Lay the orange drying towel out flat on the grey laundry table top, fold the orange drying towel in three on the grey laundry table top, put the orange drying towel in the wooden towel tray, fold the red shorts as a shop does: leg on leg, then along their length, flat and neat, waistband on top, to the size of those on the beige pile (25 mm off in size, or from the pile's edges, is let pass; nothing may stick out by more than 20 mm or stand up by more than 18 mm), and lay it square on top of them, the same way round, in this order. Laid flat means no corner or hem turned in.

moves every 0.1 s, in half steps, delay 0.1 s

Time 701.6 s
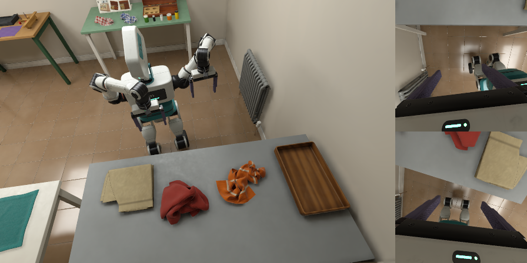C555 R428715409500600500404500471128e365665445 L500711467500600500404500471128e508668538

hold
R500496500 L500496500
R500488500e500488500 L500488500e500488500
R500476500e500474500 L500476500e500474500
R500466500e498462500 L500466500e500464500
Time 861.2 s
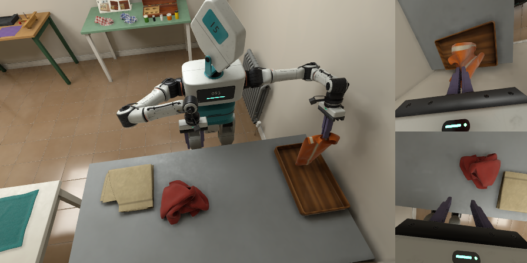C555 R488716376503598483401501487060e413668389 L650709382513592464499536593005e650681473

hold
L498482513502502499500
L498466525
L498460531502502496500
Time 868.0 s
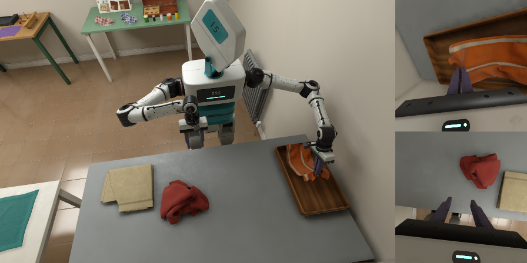C555 R488716376503598483401501487060e413668390 L654760354513593465490536593005e648695453

L502534475
L503534476
L505534475
L503532473
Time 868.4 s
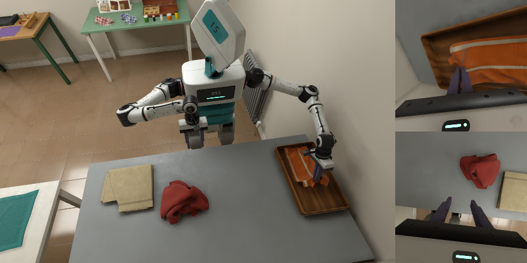C555 R488716376503598483401501487060e413668390 L655768348513593465490537593005e646698447

L504526470
L504522470
L504518468
L504518468
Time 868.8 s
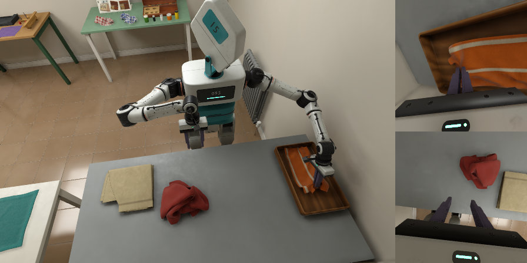C555 R488716376503598483401501487060e413668390 L656774342513593465490537593005e643702440

L504518468
L505518469
L505518469
L504516470
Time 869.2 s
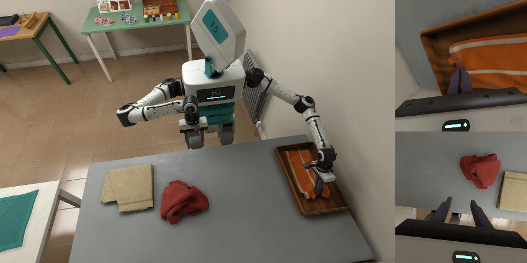C555 R488716376503598483401501487060e413668390 L657778335513593465490536593005e639705433

L502510480
hold
hold
hold
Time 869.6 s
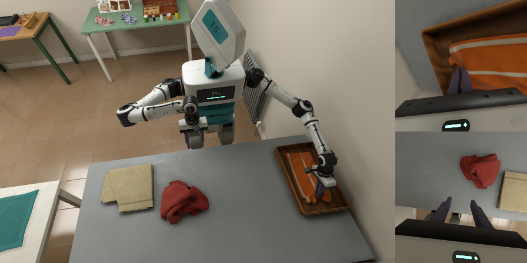C555 R488716376503598483401501487060e413668389 L657781331513593465490537592005e636706428

hold
L500502500503498497500
L500504500509498495500
L500506500510498494500
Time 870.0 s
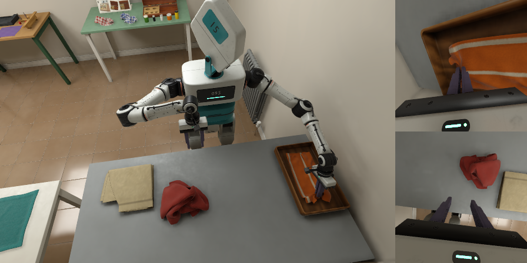C555 R488716376503598483401501487060e413668389 L657781331514593465490536593005e635706428

L500504500509498495510
L499502496505500496505
L501498492500500497514
L502498490
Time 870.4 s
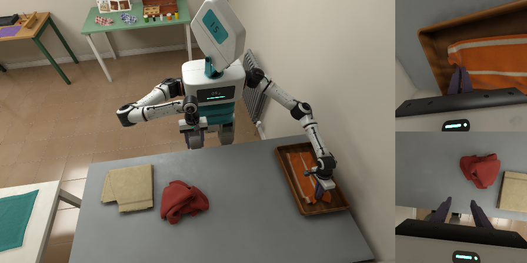C555 R488716376503598483401501487060e413668389 L657782331518594471490531595005e632706423

L502496490498500501514
L501496489497500500500
L501496489497500500528
L502498490
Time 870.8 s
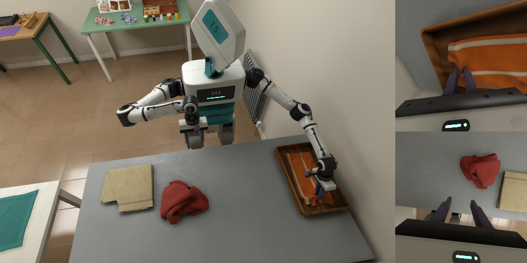C555 R488716376503598483401501487060e413668390 L658781328518594470490532594037e631706421

L502498490499500498510
L502496490499500498500
L501494492497500500500
L497480500
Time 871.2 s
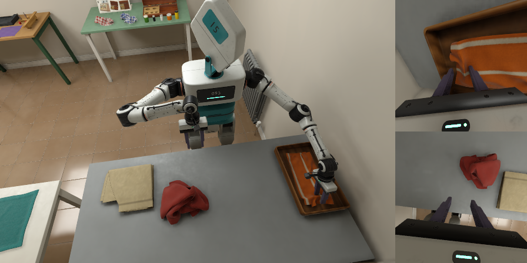C555 R488716376503598483401501487060e413668390 L658780326518593469490533594048e629705420

L496466511
L495456515
L493456516
L493458514
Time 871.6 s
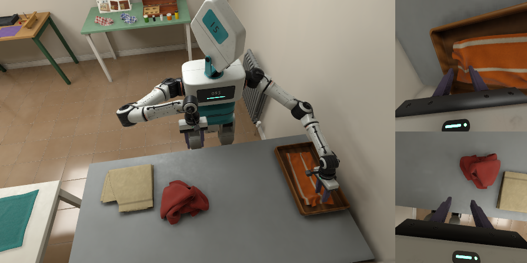C555 R488716376503598483401501487060e413668390 L657774328518593468490534593048e633703423

L495460512e517478517
L497476508
L500492503
hold
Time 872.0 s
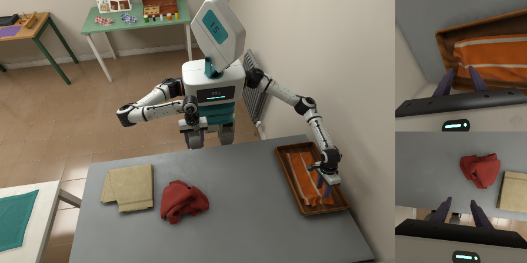C555 R488716376503598483401501487060e413668390 L656766330518593468490534593048e637700427

hold
L498502501500488506500
L498504501496474511503
L497504500496468514500
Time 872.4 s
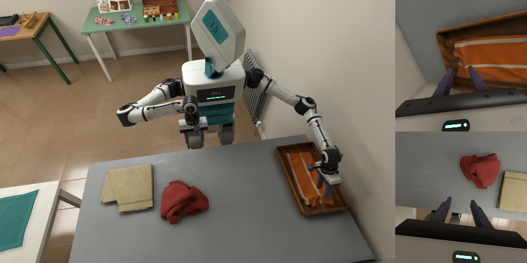C555 R488716376503598483401501487060e413668390 L656766330518593469483534592048e636700426

L497502500496468514504
L497502500496468514500
L498504501496468514500
L498504501496468514500
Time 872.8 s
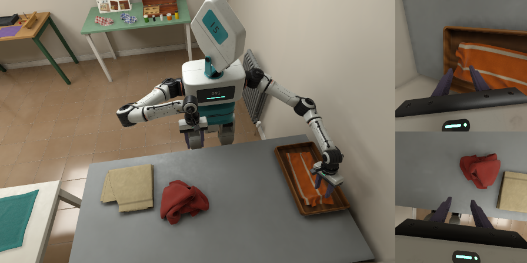C555 R488716376503598483401501487060e413668390 L655767331515594470458534584052e635701425

L498502501496468514503
L497502503496468514500
L498502501495468512500
L498504501495470512500
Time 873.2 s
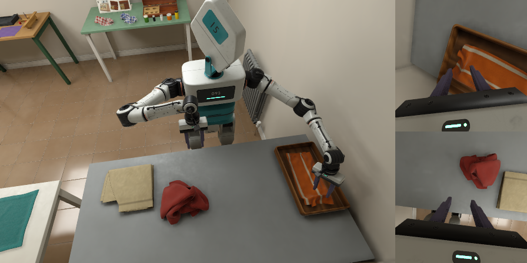C555 R488716376503598483401501487060e413668390 L655767331513595470438531572055e635701425

L498504501496470514503
L498502501496468514500
L497502500496468514500
L498504501496468514500
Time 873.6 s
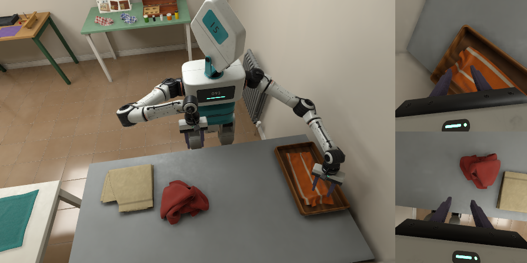C555 R488716376503598483401501487060e413668390 L655768331510595470417525551058e635702426

L498504501496470514503
L498502501495470512500
L497502500496468514500e503496503
L497502500496468514500
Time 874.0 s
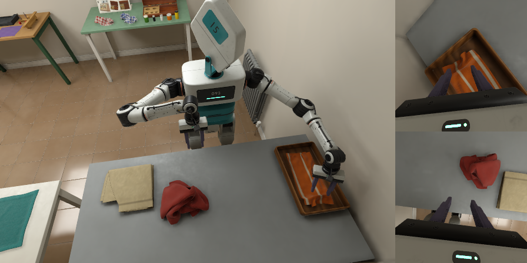C555 R488716376503598483401501487060e413668390 L654769331508595469406517529061e635703426

L498502501496468514503
L498504501496468514500
L497504500496470514500
L497502500496470514500
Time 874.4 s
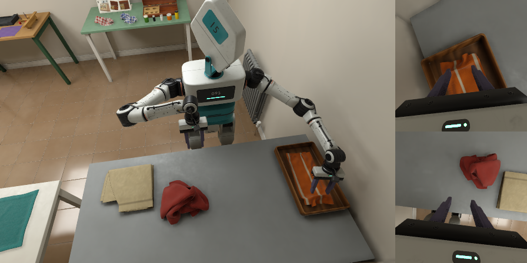C555 R488716376503598483401501487060e413668390 L654769331505594468400507504064e636703427

L497504500496470511500
L500514497498482507500
L500526494500494503503
L501530492
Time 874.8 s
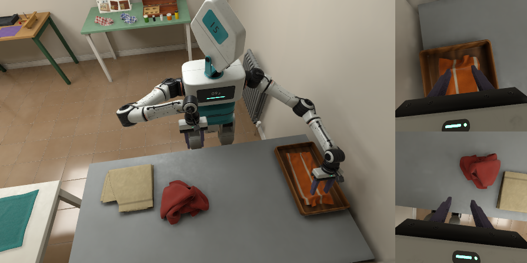C555 R488716376503598483401501487060e413668390 L654771331504594466401500487064e636704427

L501530492
L501530492
L502530493499500498503
L502530493
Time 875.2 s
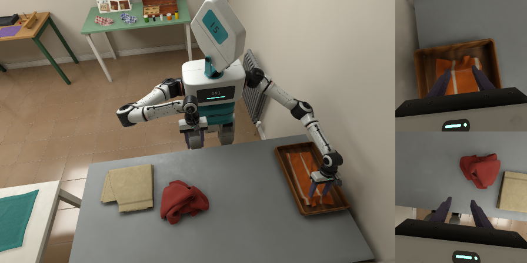C555 R488716376503598483401501487060e413668390 L654778329504594467401500487067e632708424

L501526492
L501516492
L501506492500502500497
L502500490
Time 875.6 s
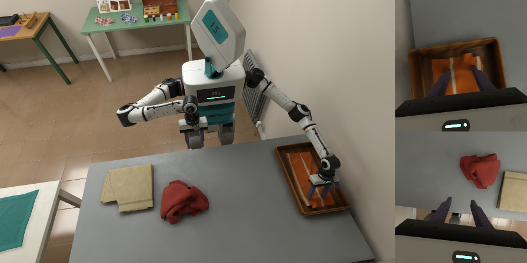C555 R488716376503598483401501487060e413668390 L654783328504594466401500487064e630709421

L499500490500500500500
L500500494
hold
hold
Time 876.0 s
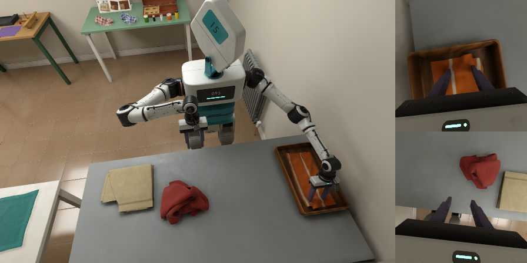C555 R488716376503598483401501487060e413668390 L654783326504594466401500487064e628709420

L500500500500500500503
L500500500500500500503
L500500500500500500503
hold
L500500500500500500497
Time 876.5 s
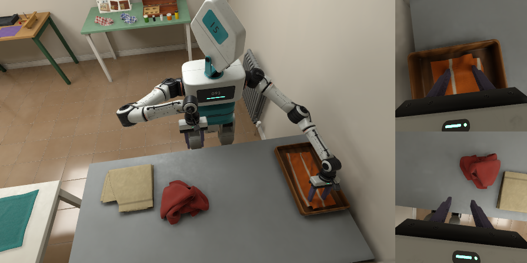C555 R488716376503598483401501487060e413668390 L654783326504594466401500487067e628709420

hold
hold
hold
L497478505
L495454512
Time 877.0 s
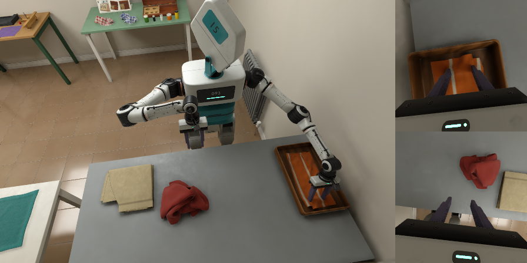C555 R488716376503598483401501487060e413668390 L654782326504594466401500487064e629708421

L497442515500500500503
L496444514500500500503
L493444514500500500503e524474522
L495448512501500502503
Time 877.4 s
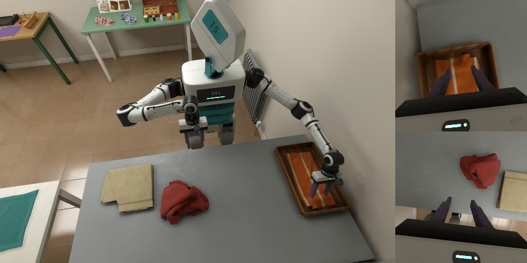C555 R488716376503598483401501487060e413668390 L653770329505594466401500487064e635704426

L497468508501500502500
hold
hold
hold
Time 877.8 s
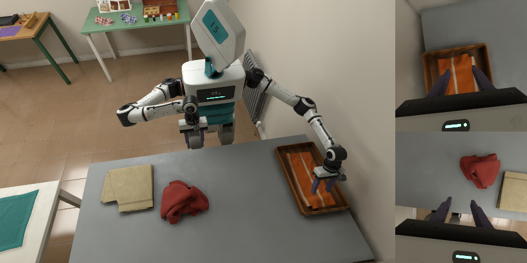C555 R488716376503598483401501487060e413668390 L652765331504594466401500487067e636702427

hold
hold
L475484508500512500497
L451466516502524499496
L440458520503528500500
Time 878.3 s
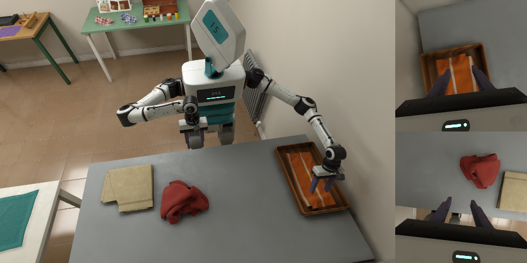C555 R488716376503598483401501487060e413668390 L649762332502594466400500493067e637702428

L439460518503530500500
L441462517503530500500
L441460517504528502497
L440460520504528502500
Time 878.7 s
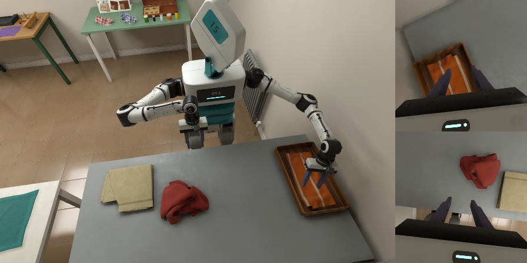C555 R488716376503598483401501487060e413668390 L635753336496595468401501515060e640700432

L438464516503528500500
L427478507500530500500
L414490498496532501500
L410498493493532501500e492504488
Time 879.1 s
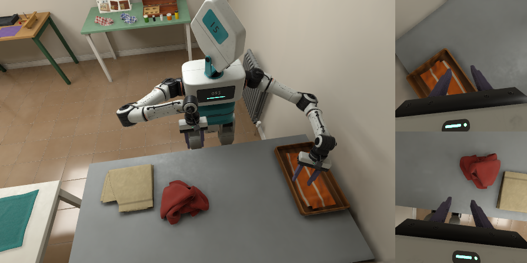C555 R488716376503598483401501487060e413668390 L618747338488595470408501540060e639699431

L410498493493532501500e490500482
L410498493494532500500
L408496492494532500500
L408498492494532500500
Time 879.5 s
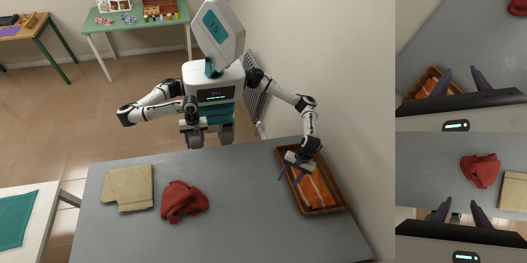C555 R488716376503598483401501487060e413668389 L600746336482593469419504558060e637699428

L410498493493532501500
L410498493493532501500
L410498493494532500500
L410498493494532500500
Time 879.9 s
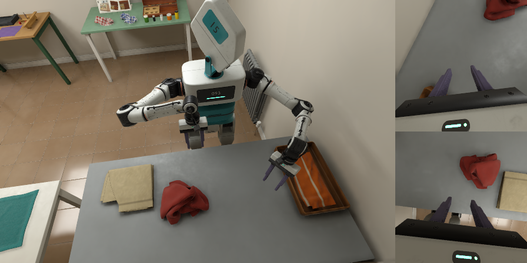C555 R488716376503598483401501487060e413668389 L580746335475592470436507576060e632701421

L410496493493532501500
L410496493493532501500e466500466
L410498493494532500500e462496464
L410498493494532500500
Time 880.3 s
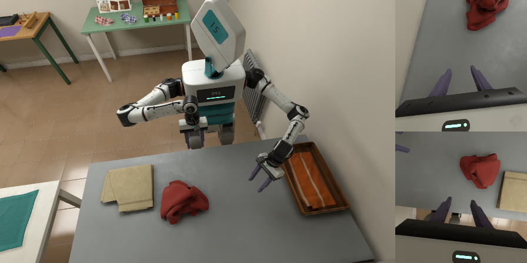C555 R488716376503598483401501487060e413668389 L560745333468591473456511589060e624702413

L410496493493532501500
L411498495493530501500
L417498495494528500500
L448498495496518501500
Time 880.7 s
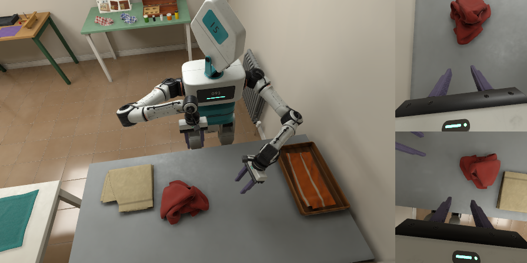C555 R488716376503598483401501487060e413668389 L540745332462590477478515596060e614702405

L483498499
R500500500
L503500500500500500500
hold
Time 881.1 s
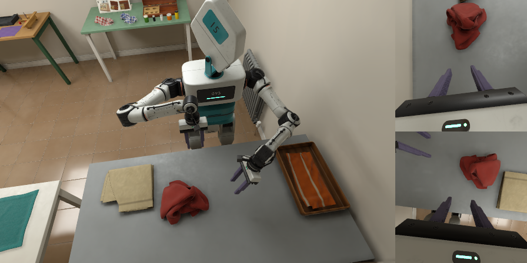C555 R488716376503598483401501487060e413668390 L536744332460589478484517597060e610702403

hold
L500500500 E498500
E485502
E461505
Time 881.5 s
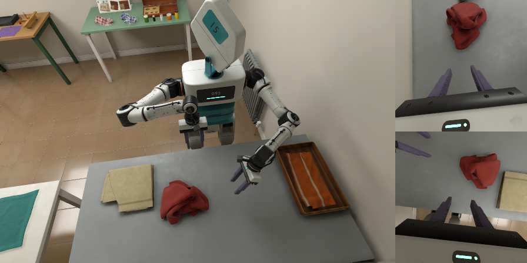C555 R488716376503598483401501487060e413668390 L536745332460589478484517597060e609702403

E430509
E399513
E372516
E354518
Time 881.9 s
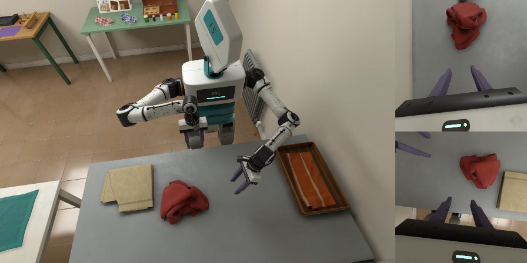C555 R488716376503598483401501487060e413668390 L536745332460589478484517597060e609702403

E346519
E347519
E359518
E379515
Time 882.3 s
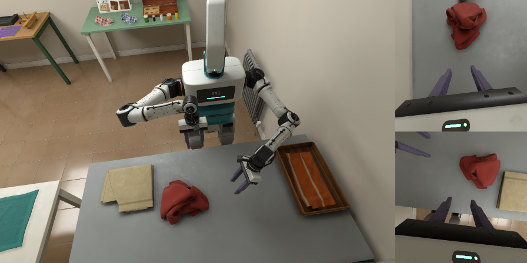C555 R488716376503598483401501487060e413668390 L536745332460589478484517597060e609702403

E407511
E441507
hold
hold
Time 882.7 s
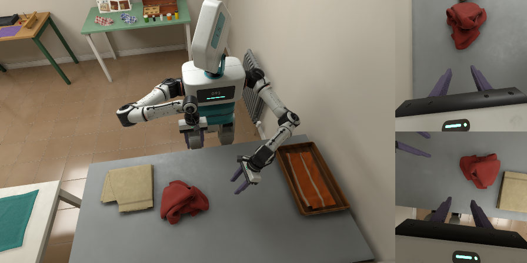C555 R488716376503598483401501487060e413668390 L536745332460589478484517597060e609702403

hold
hold
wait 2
R487514470503500501510
R471528440508500502520
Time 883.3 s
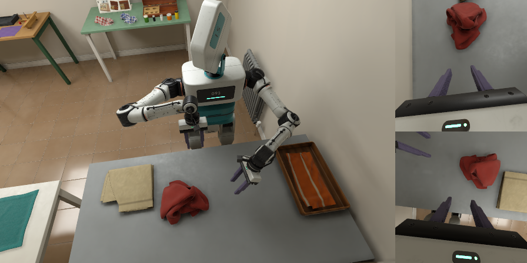C555 R488716375503598483401501487060e413669390 L536745332460589478484517597060e609702403

R464536428510500501500
R465536430510500501519
R465534430508500502500
R465534430508500502510
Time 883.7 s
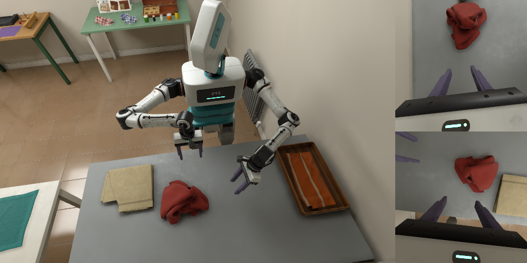C555 R480724360502600491401501487089e410675390 L536745332461589478484517597060e609702403

R467534429508500502500
R467532429508500502510
R465534430508500502500
R465534430508500502509
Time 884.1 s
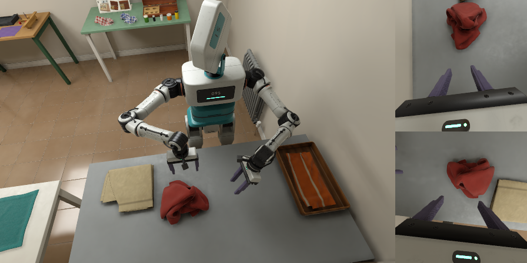C555 R473731345501600499401500487109e413679388 L536745332461589478484517597060e609702403

R467534429507500503500
R467532429505500501510
R467534429507500500500
R470530434508500502500
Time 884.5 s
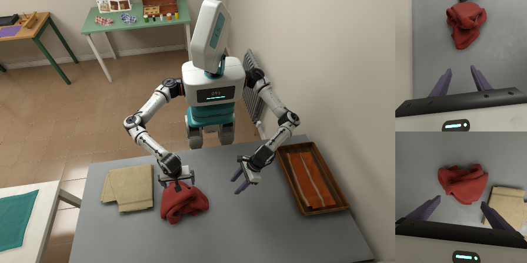C555 R465739329500600506401500487128e421682383 L536745332461589478484517597060e609702403

R483518459
L500500500
hold
hold
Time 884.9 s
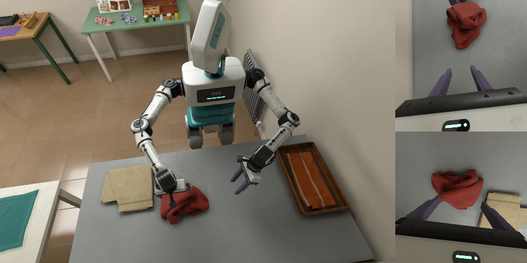C555 R462742322499600509401500487128e426683381 L536745332461589478484517597060e609702403

hold
hold
hold
R502500499
hold
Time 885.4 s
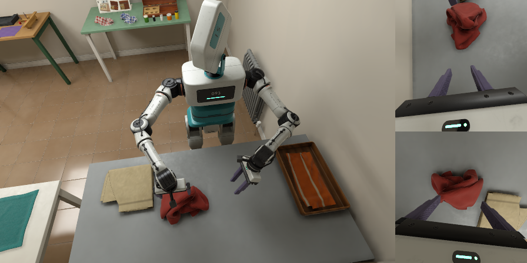C555 R462742322499600508401500487128e426683381 L536745332460589478484517597060e609702403

hold
hold
R493504488498492497500 L473514502503492501508
R487508475496484493500 L445528505507486500516
R484510470495482491500 L431532506510484501500
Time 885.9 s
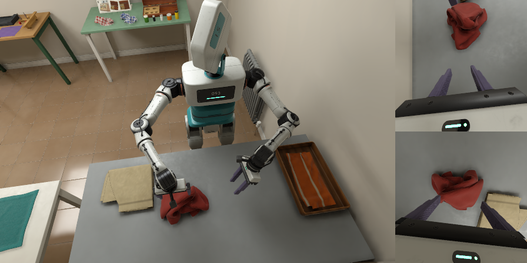C555 R462742321499600508401501485128e426683381 L534746332461589478481516597060e608703402

R486508469495482491500 L435532504510484501521
R487508470495482491500 L436532506508484502500
R485510471495482491500 L436530506508484502508
R484510470495482491500 L436532506507484500500e450504486
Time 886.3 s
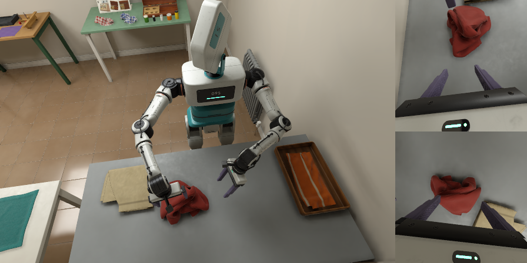C555 R459744314505600505405507471128e427684381 L520753333462591480470508595084e598706398

R484508470495482491500 L436532505507484500508
R487508470495482491500 L436530506508484502500
R488508472495484491500 L440528505508484502500
R492506482 L463518504505490501500
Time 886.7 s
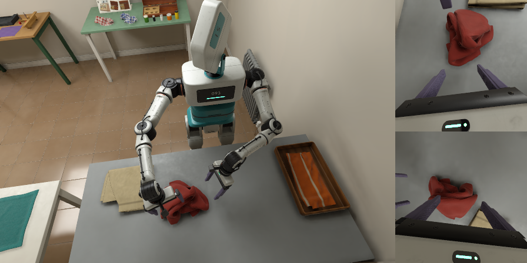C555 R455747307513599503411513456128e433685379 L504760334464592482457501590100e583708395

R496502493497498499500
L500500500
hold
hold
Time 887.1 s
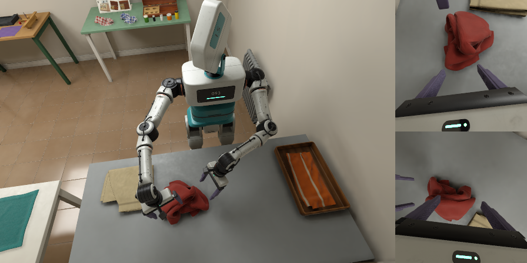C555 R454747306514599501412513454128e433685379 L500762335465592482454500589100e581708395

hold
hold
R498500501
hold
hold
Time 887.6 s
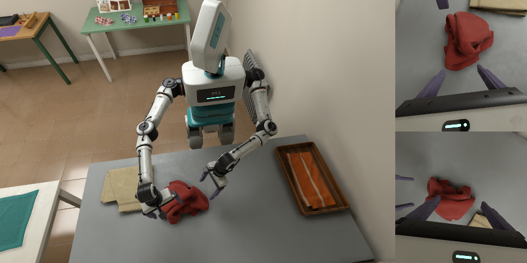C555 R454747306514599501412513454128e432685379 L500762335464592482454500589100e581708395

hold
R490504522497484502488 L497504502500496500486
R481510546493468504476e412506531 L490510506501494497472e497502502
R474512557493464504500 L485512509501492497500
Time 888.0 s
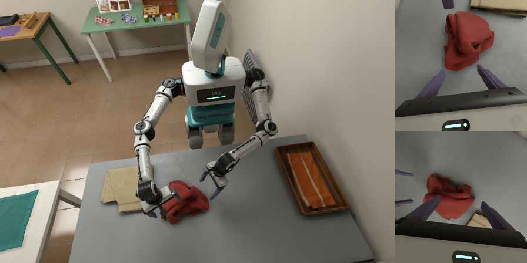C555 R453748309512599500416511447128e428686380 L500763335465592481452500588100e581708395

R475512556493464504464 L485510506502492499460
R477512555493464504500 L490512506502492499460
R474512555493464504460 L490512506499492498461
R474510555493464504460 L488510507499492498500
